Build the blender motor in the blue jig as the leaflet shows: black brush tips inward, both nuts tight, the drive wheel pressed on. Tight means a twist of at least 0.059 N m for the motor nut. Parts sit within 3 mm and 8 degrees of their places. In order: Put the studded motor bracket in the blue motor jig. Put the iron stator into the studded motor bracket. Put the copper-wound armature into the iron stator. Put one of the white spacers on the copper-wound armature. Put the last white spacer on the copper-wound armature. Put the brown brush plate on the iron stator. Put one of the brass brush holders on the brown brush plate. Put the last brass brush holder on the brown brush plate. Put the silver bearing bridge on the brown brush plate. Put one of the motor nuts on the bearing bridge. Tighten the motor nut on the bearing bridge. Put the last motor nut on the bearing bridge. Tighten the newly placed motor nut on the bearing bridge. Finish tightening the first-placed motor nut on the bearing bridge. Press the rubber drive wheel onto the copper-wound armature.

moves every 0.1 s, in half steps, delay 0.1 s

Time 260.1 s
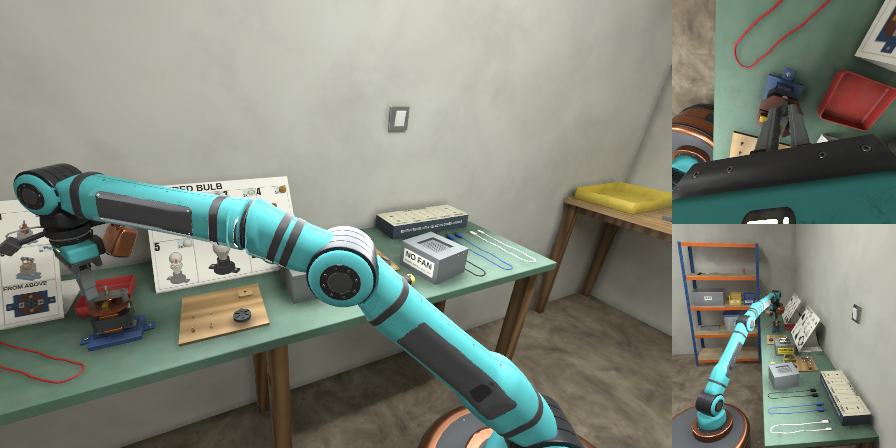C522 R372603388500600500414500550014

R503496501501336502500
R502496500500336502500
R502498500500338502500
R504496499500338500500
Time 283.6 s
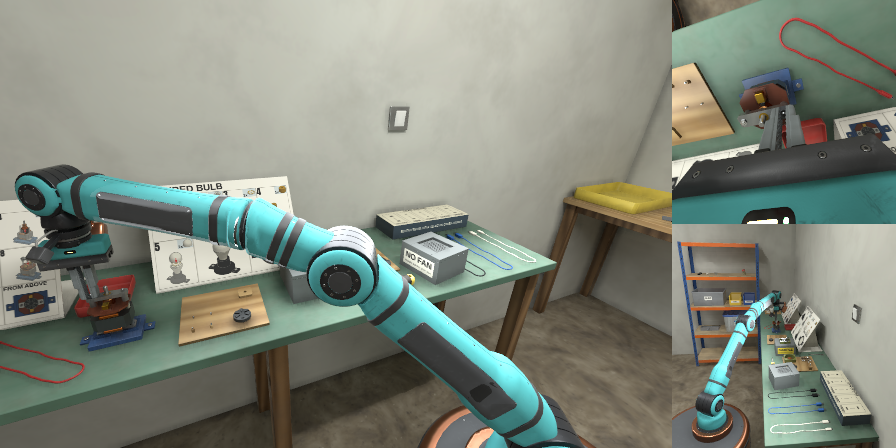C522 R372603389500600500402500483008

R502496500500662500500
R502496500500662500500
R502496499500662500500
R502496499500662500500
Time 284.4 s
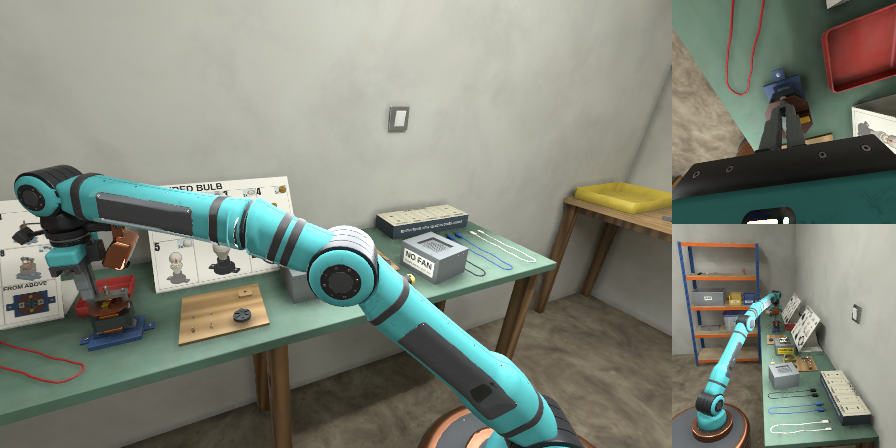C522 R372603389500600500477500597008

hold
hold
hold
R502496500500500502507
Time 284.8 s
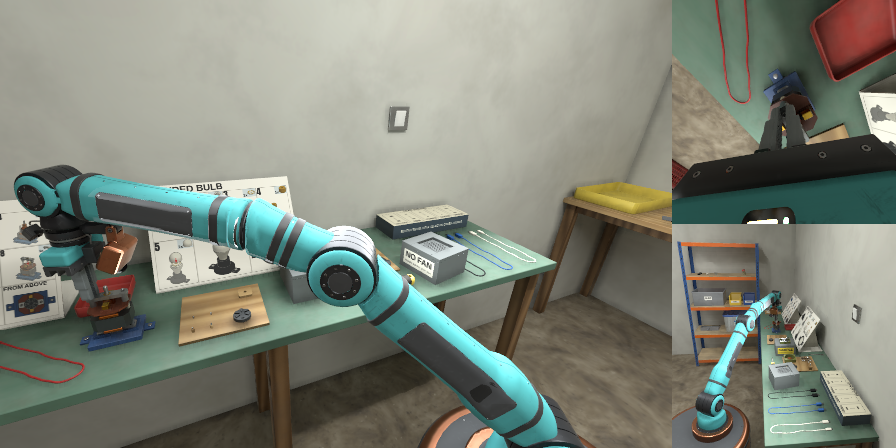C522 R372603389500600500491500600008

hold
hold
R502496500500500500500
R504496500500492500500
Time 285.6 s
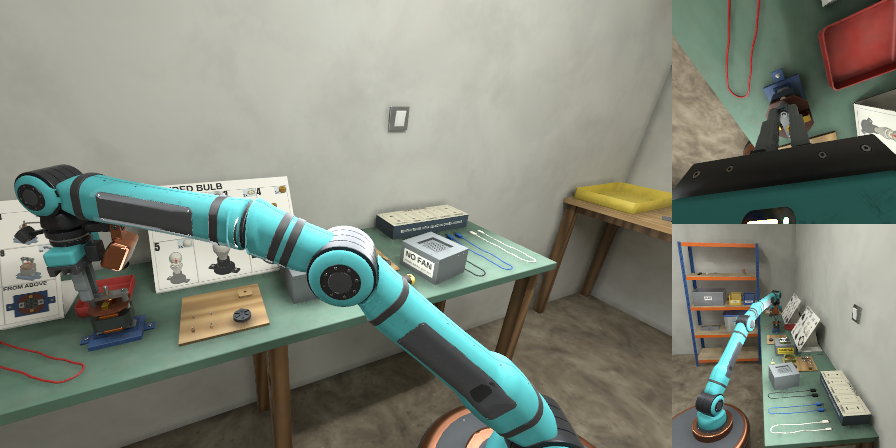C522 R372603389500600500459500591015

R503496499500342500500
R503496500500338500500
R503496500501338501500
R503496501501338502500
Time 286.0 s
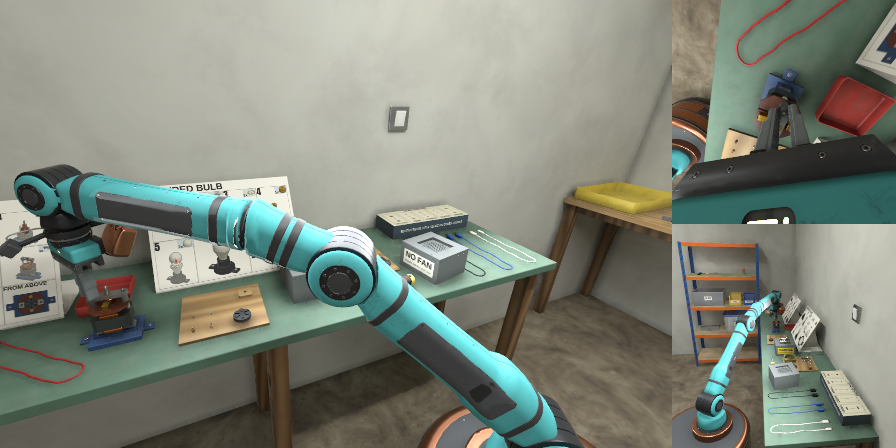C522 R372603388500600500409500543015

R503496501501338502500
R502496500500338500500
R502498500500338500500
R504498499500338500500
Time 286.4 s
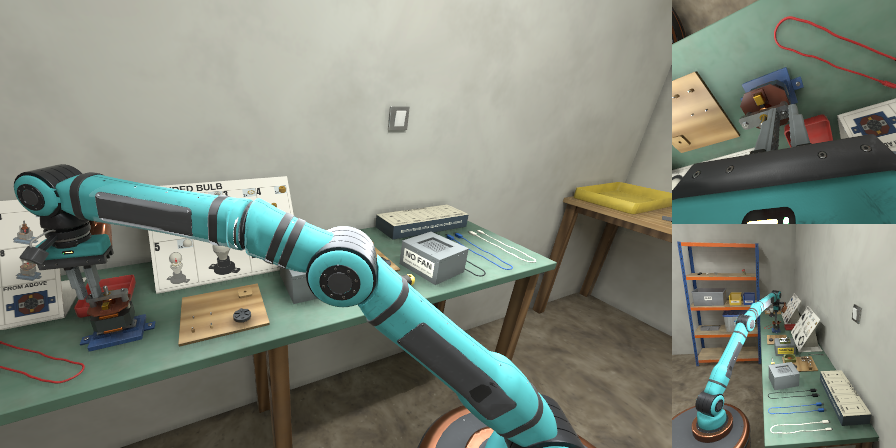C522 R372603389500600500407500462015

R504496500499336502500
R504496501499336502500
R503496500498336501500
R503496501500338500500
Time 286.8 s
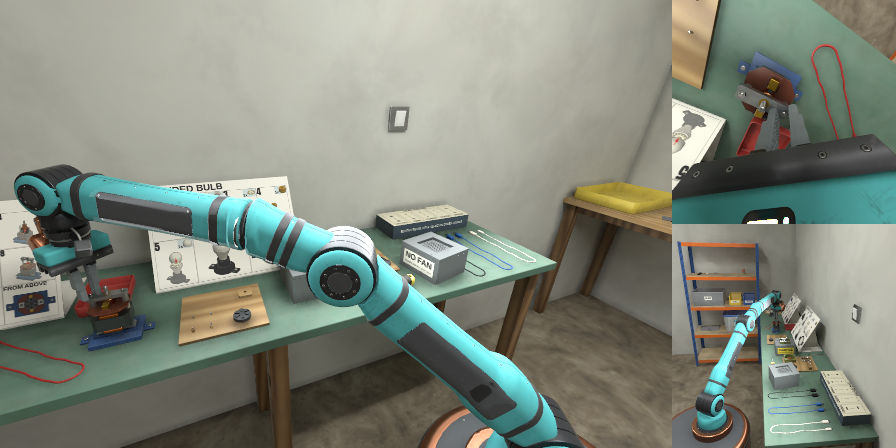C522 R372603389500600500476500403015

R502496500500338502500
R504496500500338502500
R504496499500338502500
R504496500500338500500
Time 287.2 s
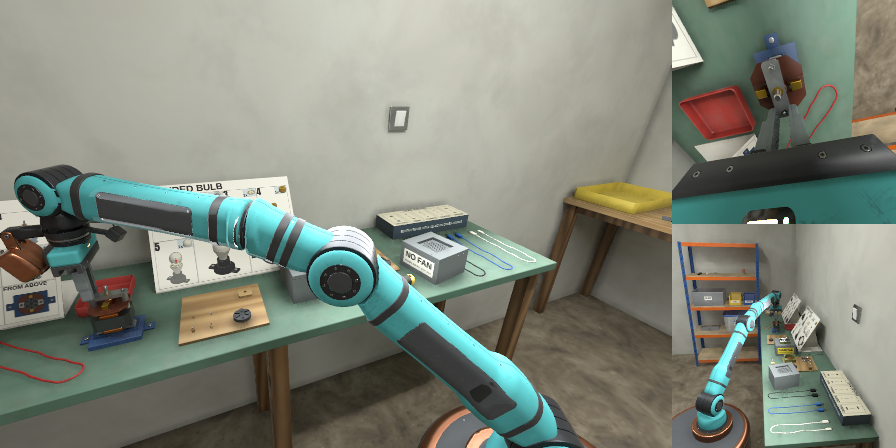C522 R372603389500600500546500411015

R503496499500338500500
R503496500500338500500
R503496501500338500500
R503496501500336500500
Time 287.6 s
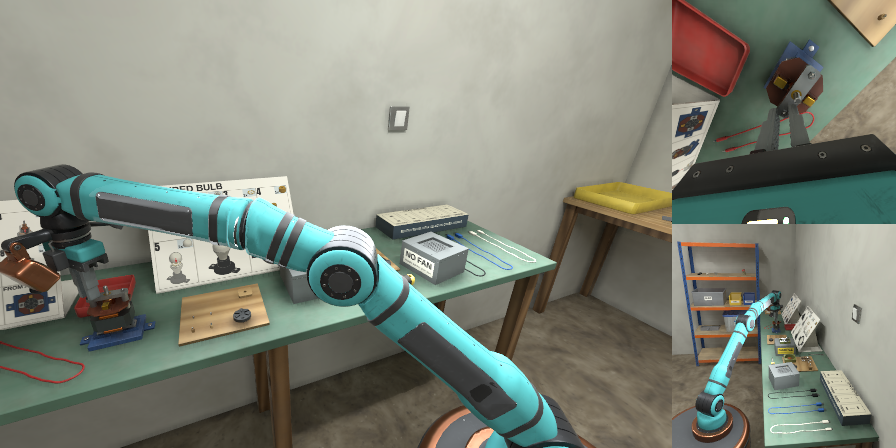C522 R372603389500600500599500484015

R502496500500340500485
R502498500500374500500
R502498499500420500500
hold
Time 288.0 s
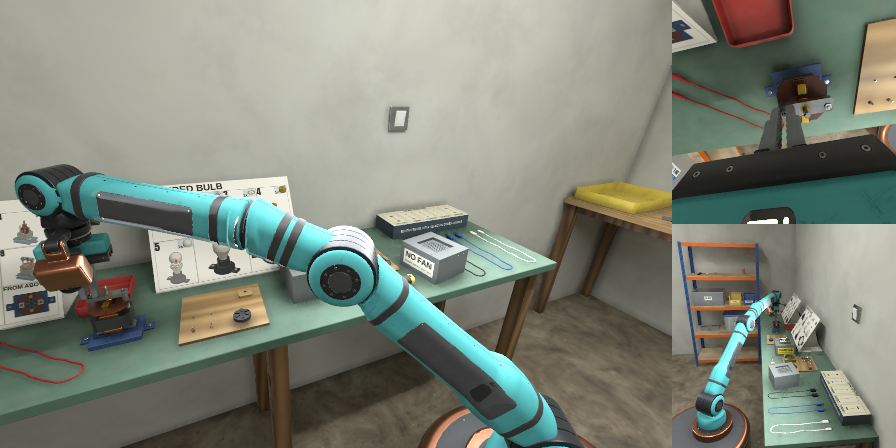C522 R372603389500600500587500548008

R503498499500488500500
R503498499500532500500
R503498499500580500500
R503498499500622500500
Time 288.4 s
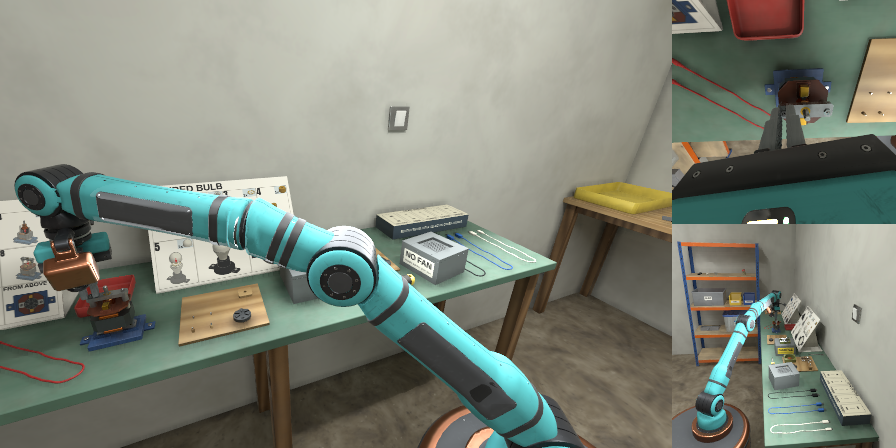C522 R372603389500600500586500552008

R503498499500644500500
R503498499500652500500
R502498500500656500500
R502498500500658500500
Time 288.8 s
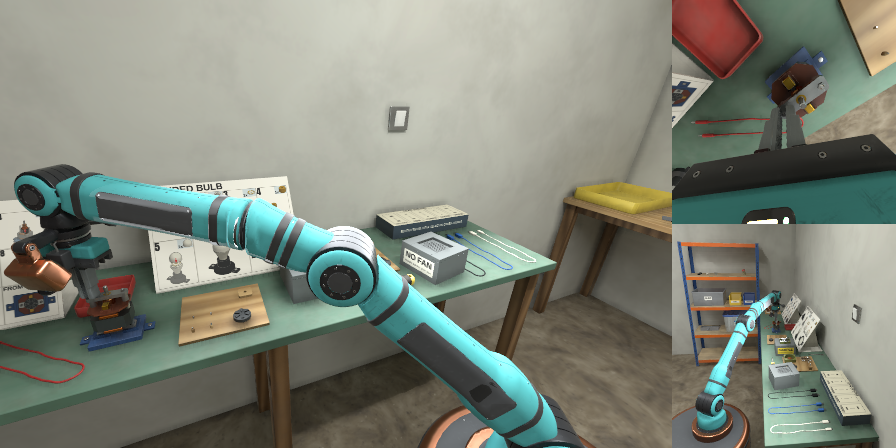C522 R372603389500600500599500484008

R502498499500658500500
R502498499501658502500
R502496499501658502500
R503496500500658503500
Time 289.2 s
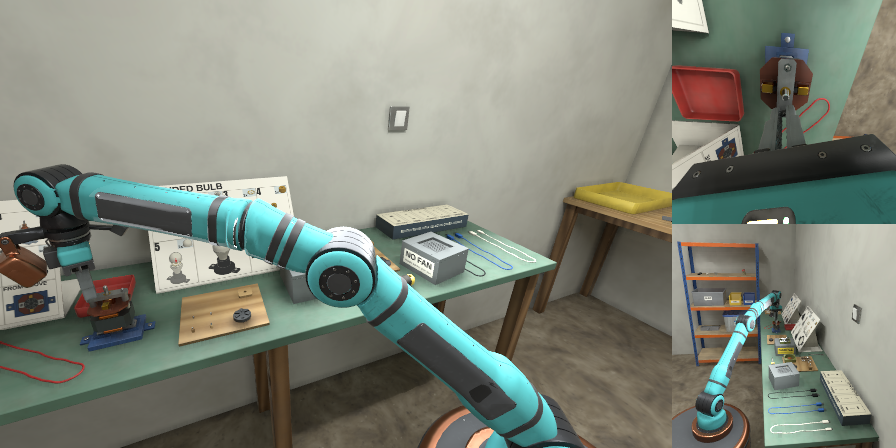C522 R372603389500600500548500412008

R503496499499658502500
R502496501499658502500
R502496500500658500500
R502496500500658500500
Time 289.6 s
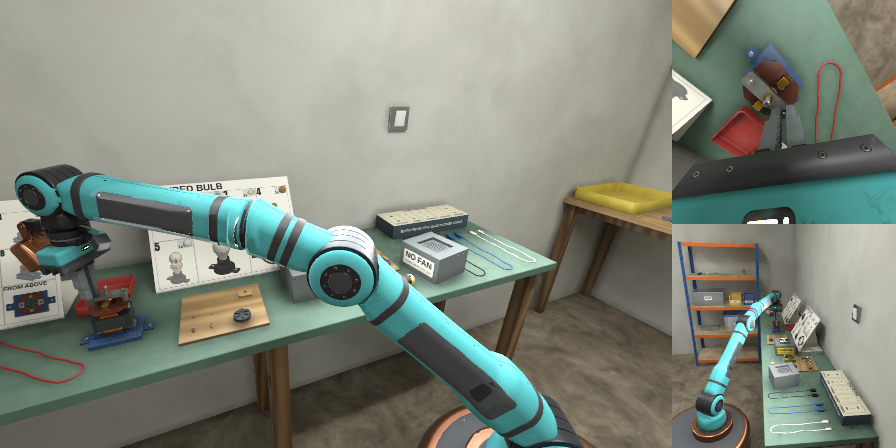C522 R372603389500600500479500402008

R502496499500658500500
R502496499500658500500
R503496500500658500500
R503496500500658500500
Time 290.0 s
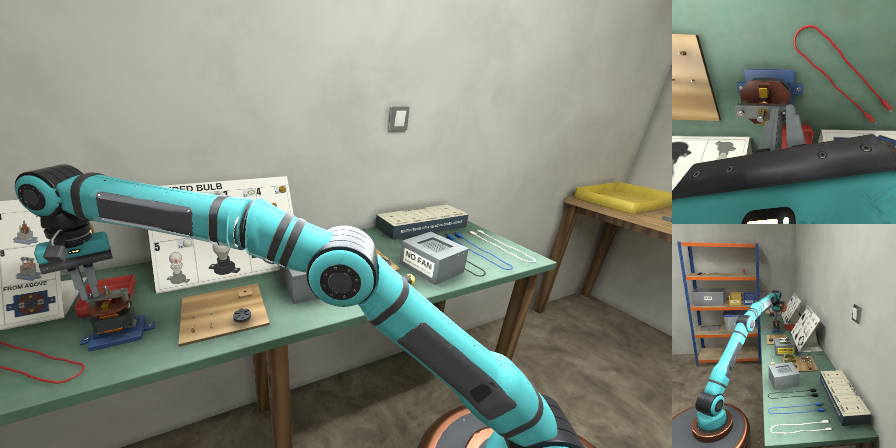C522 R372603388500600500410500456008

R503496499500658500500
R502496500500658500500
R502496500500658500500
R502496500500650500500
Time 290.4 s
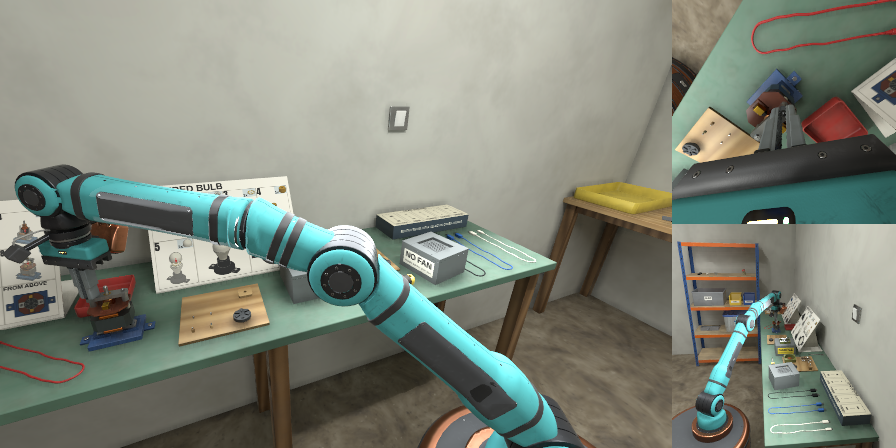C522 R372603388500600500403500525008

R503496501500640500500
R503496501500628500500
R503496500500618500500
R503496500500606500500
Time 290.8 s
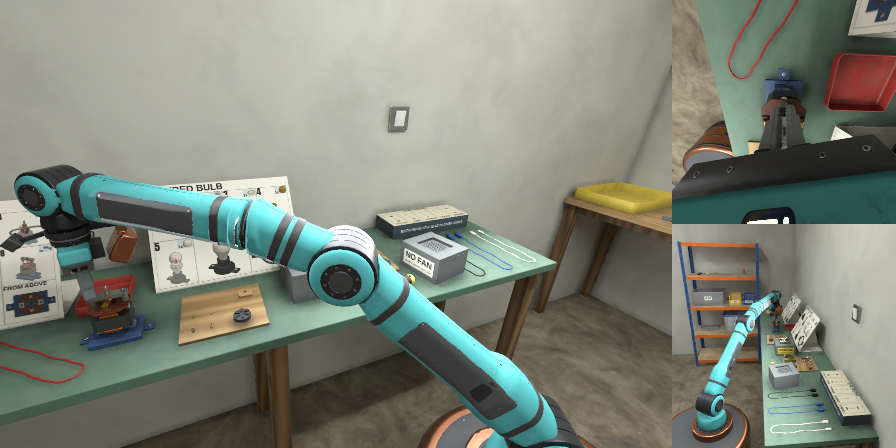C522 R372603389500600500444500583008

R503496499500592500500
R503496499498566499500
R502496501498540499500
hold
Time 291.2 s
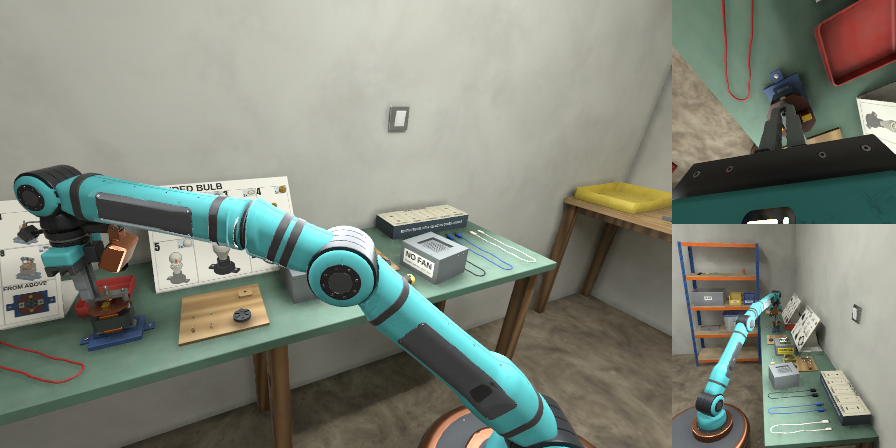C522 R372603389500600500486500599008

hold
hold
hold
hold
R504496498500500502514
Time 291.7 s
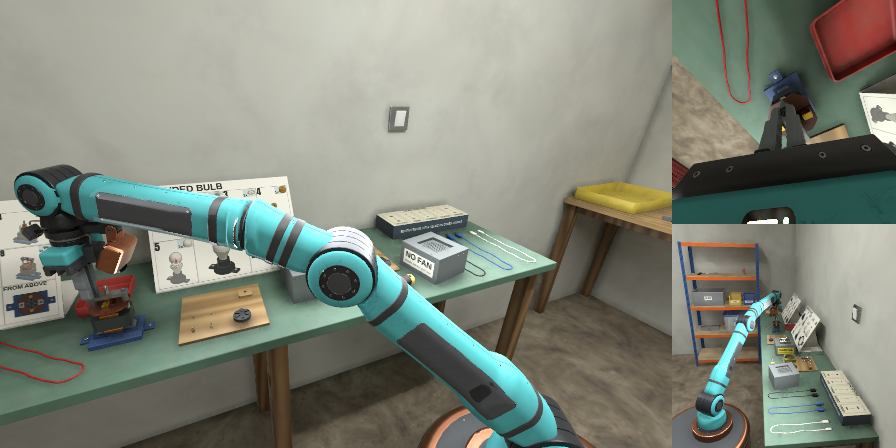C522 R372603389500600500491500600008

R504496498500500502507
hold
hold
R502496500
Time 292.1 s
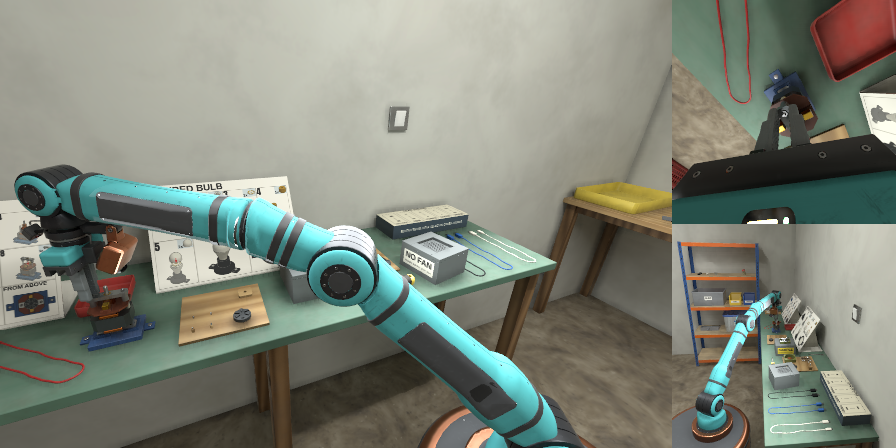C522 R372603388500600500491500600015

hold
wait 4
R504496500500462500500
R504496500500430500485
R504496500500426500500
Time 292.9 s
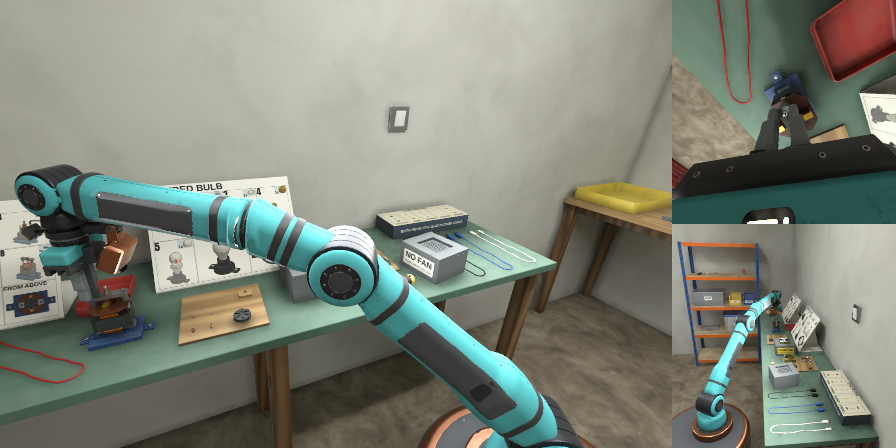C522 R372603388500600500489500599015

hold
hold
hold
hold
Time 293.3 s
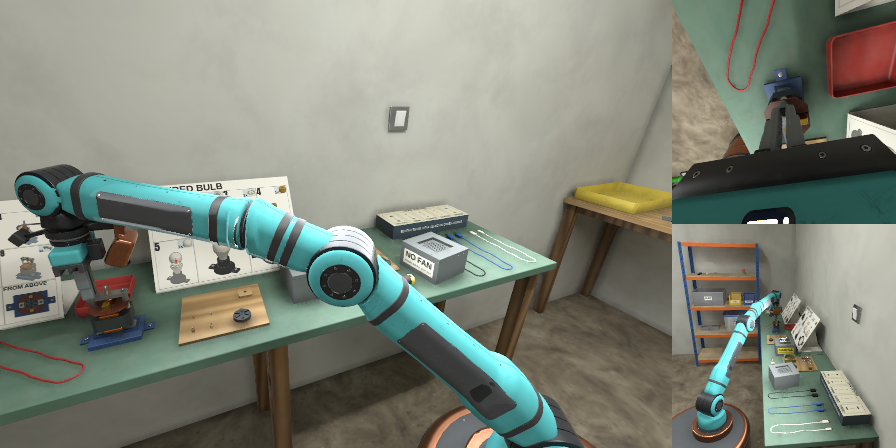C522 R372603388500600499458500591008

hold
hold
R503498499500504500500
R503498499500508500500
R503498499500514500500
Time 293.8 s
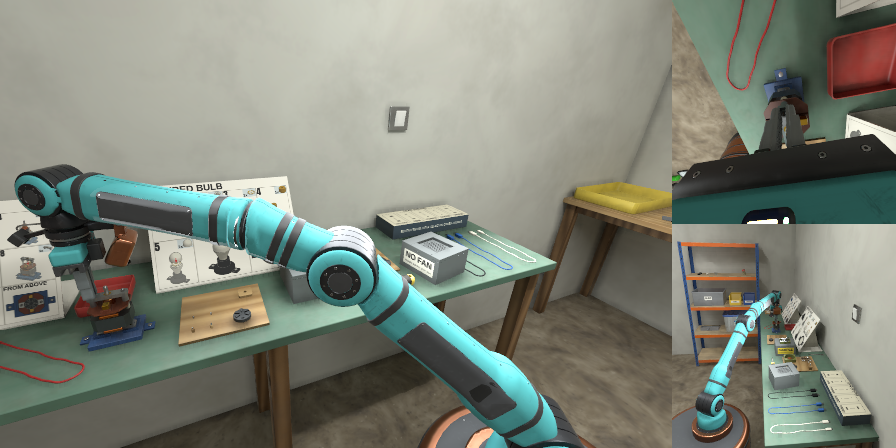C522 R372603388500600500459500591008

R503498499500516500500
R502498501500518500500
R504498501500516500500
R504498501500516500500
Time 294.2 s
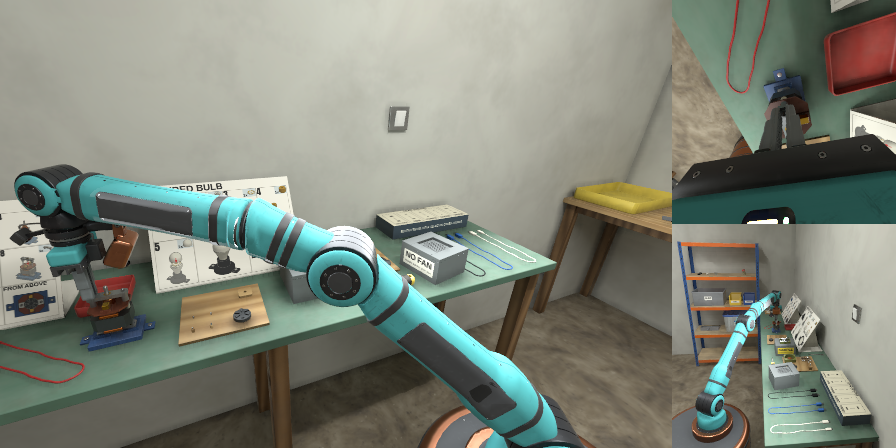C522 R372603388500600500466500594008

R504496501500516500500
R502498501500518500500
R502496501500518500500
R502496499500518500500
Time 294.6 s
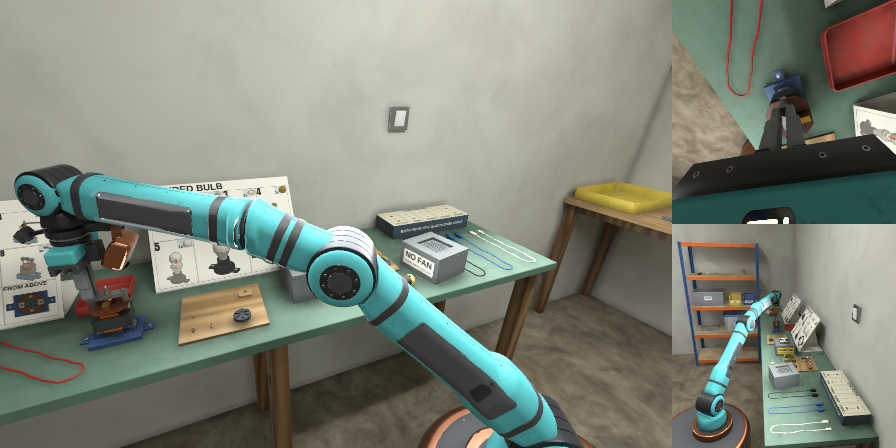C522 R372603389500600500474500597008

R502496499500516500500
hold
hold
hold
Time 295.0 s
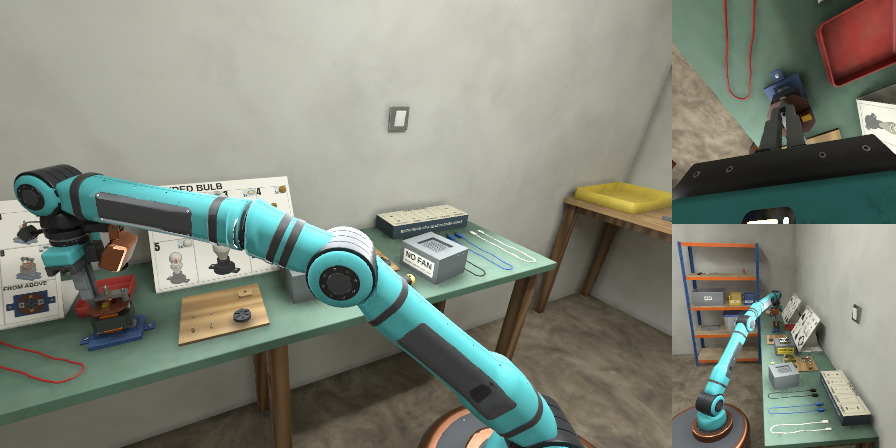C522 R372603389500600500482500598008

hold
hold
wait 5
R504496501500502502514
R504496501500502502507
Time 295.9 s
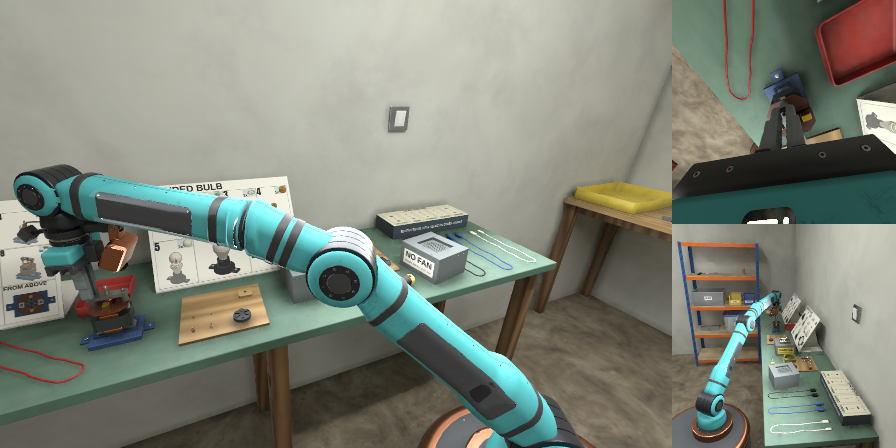C522 R372603388500600500482500598008

hold
R504496501500500500500
R502498500500478500500
R502498500500434500500
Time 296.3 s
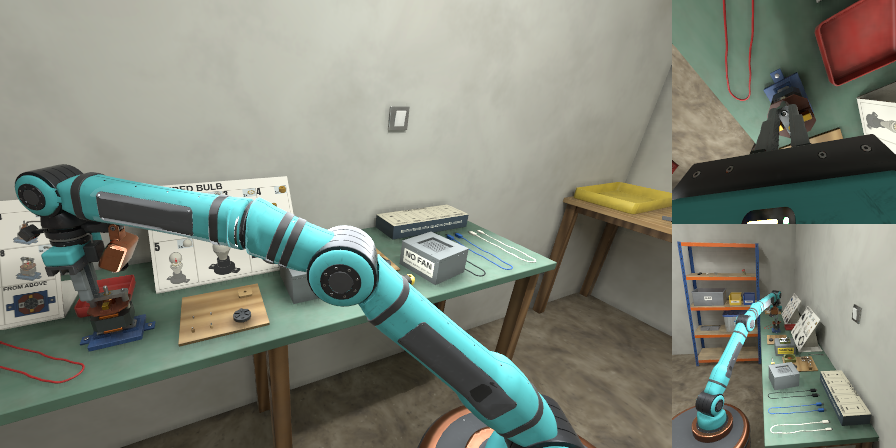C522 R372603389500600500483500599015

R502496500500392500500
R504496499500360500500
R503496499502346501500
R503496499502340501500
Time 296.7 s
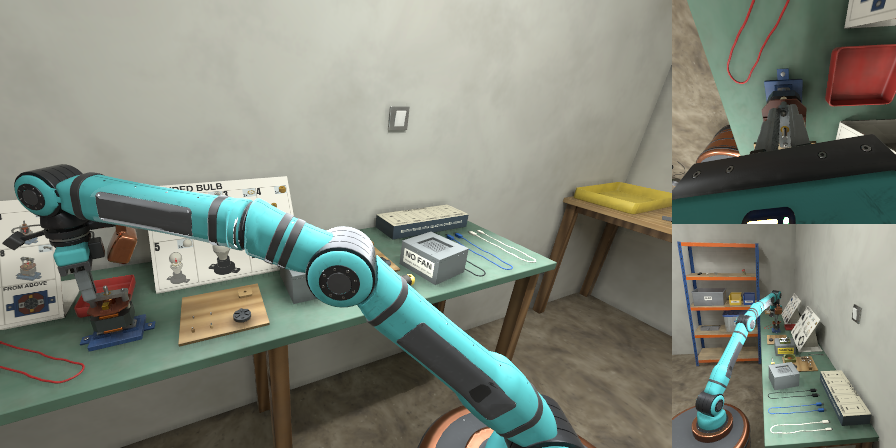C522 R372603389500600499437501578015

R503496500501348501485
R504496499500388500500
hold
hold
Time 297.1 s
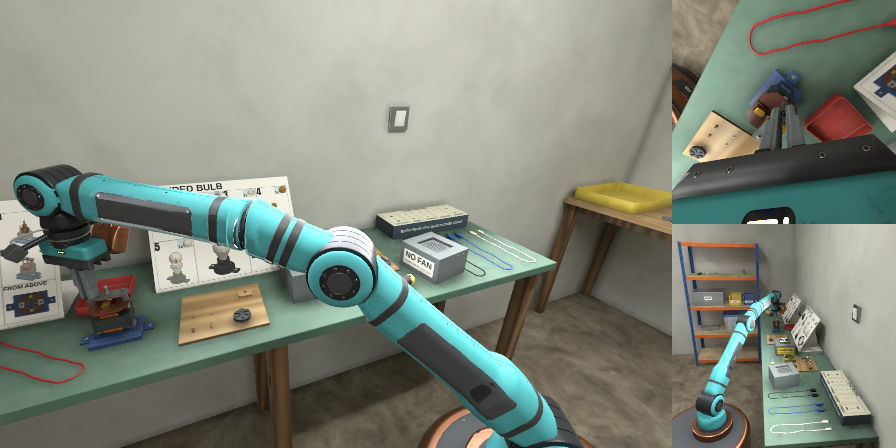C522 R372603388500600500401500513007

R502496500500490502500
hold
hold
hold
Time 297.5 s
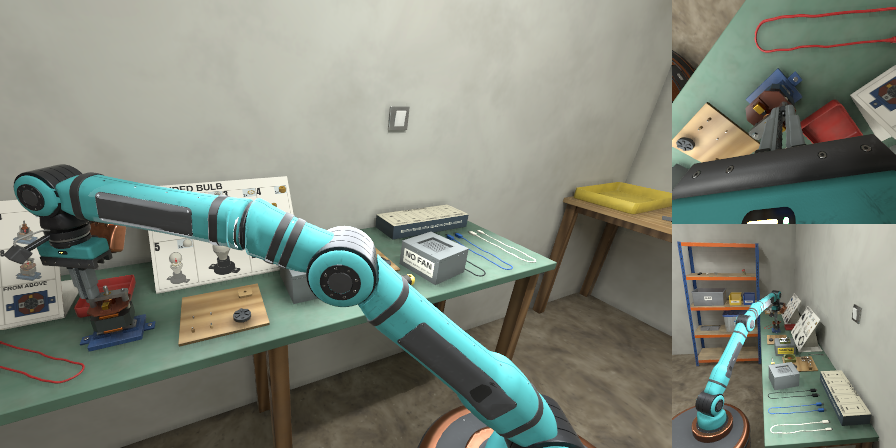C522 R372603388500600500400500509007

R502496500500502500500
R502496500500516500500
R502496500500530500500
R502496500500544500500
R502496500500550500500
R502496502500554500500
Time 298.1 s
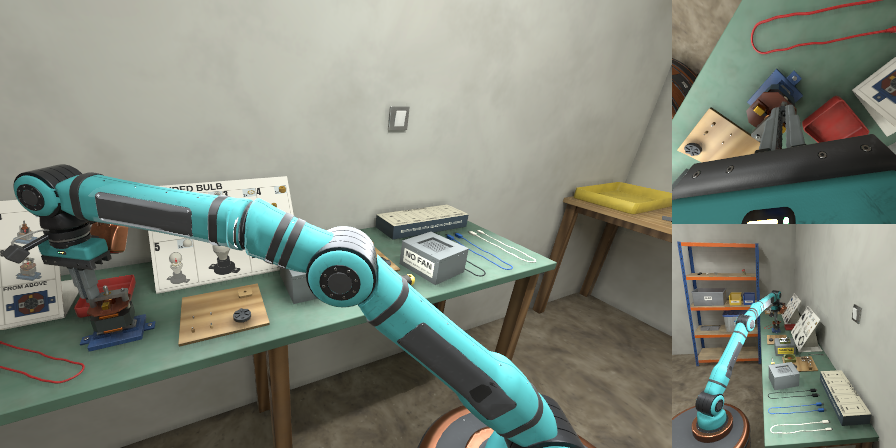C522 R372603388500600500402500519007

R502496501500552500500
R503496501500540500500
hold
hold
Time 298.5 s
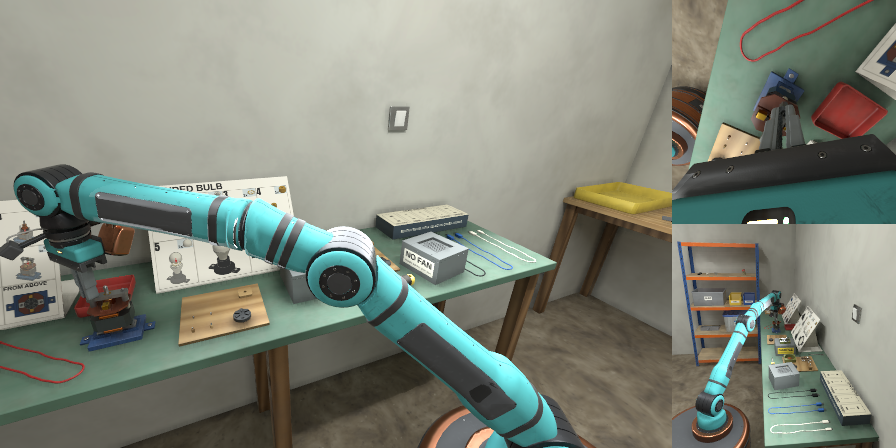C522 R372603389500600500410500544007

hold
hold
hold
R503496501501516502500
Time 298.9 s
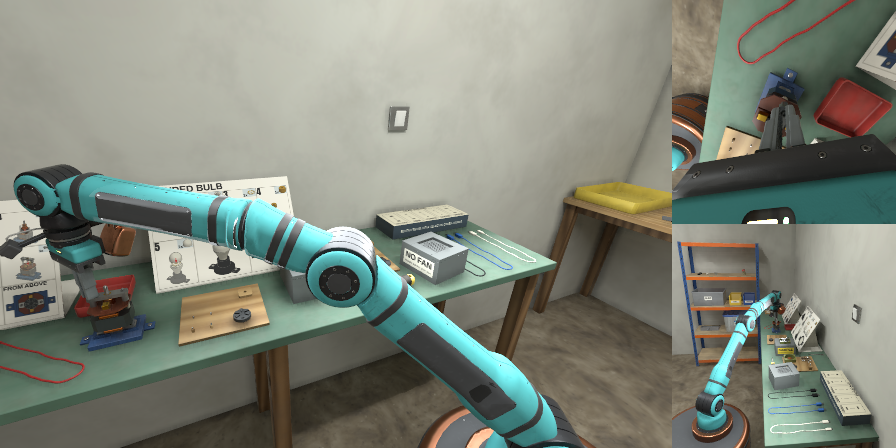C522 R372603389500600500412500548007

R503496501501532502500
R503496501501546502500
R503496501500552500500
R503496500500554500500
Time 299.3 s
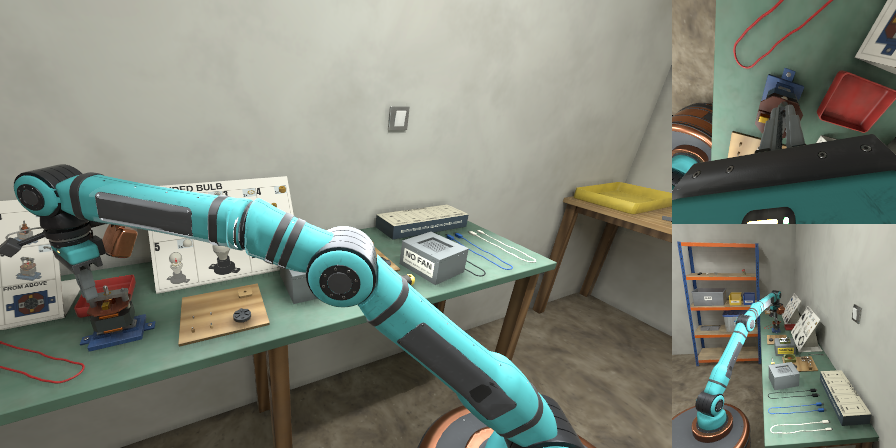C522 R372603389500600500422500563007

R503496500500554500500
R503496500500554500500
R503496500500554500500
R503496500500554500500
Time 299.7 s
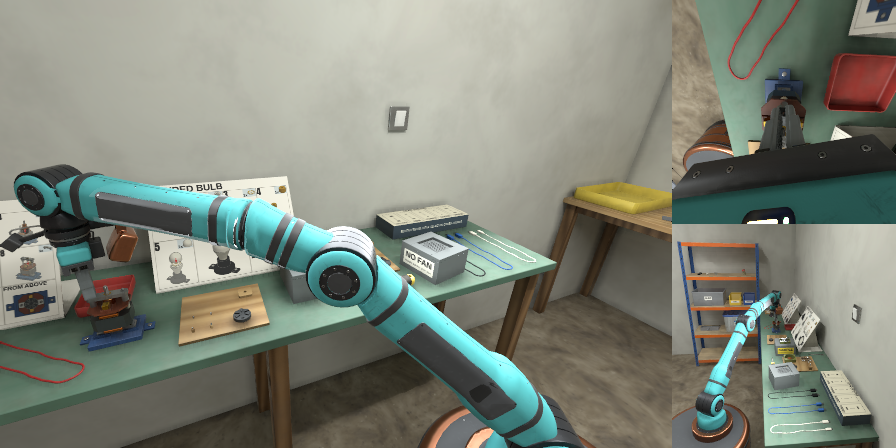C522 R372603389500600500443500582007

R503496500500554500500
R503496499500554500500
R503496499500554500500
R503496499500556500500
